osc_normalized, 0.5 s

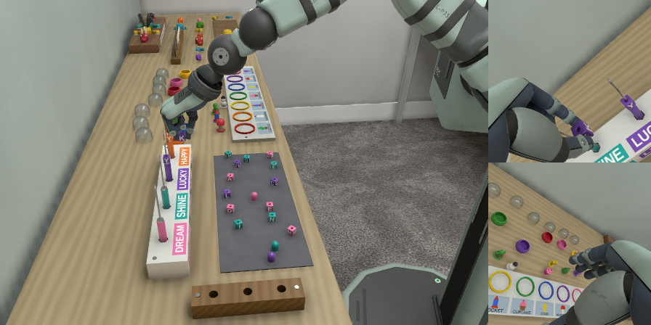R 545 -266 331, 0 0 -100, 97 -26 0, 81, tips 13 -10 103, 18 89 104, 3 90 105, -11 90 102. L 652 245 189, 5 -13 -99, -93 -37 1, 4, tips 12 -27 105, 14 -49 106, 6 -37 54, -8 -35 49. Base. Camera 361 940 600, 19 -82 -54, -98 -22 -1

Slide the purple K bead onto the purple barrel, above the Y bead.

[0.004, -0.001, -0.002, 0.000, 0.000, 0.000, -1.00, 0.000, 0.000, 0.000, 0.000, 0.000, 0.000, 0.000, 0.000, 0.000, 0.000, 0.000, 0.000, 0.322, -0.212, -0.006, 0.007, -0.003, -0.044, 1.00, 0.011, -0.003, -0.002, 0.000, 0.000, 0.000, 0.000, -0.007, -0.003, 0.000, -0.006, -0.006, 0.000, 0.000, 0.000]
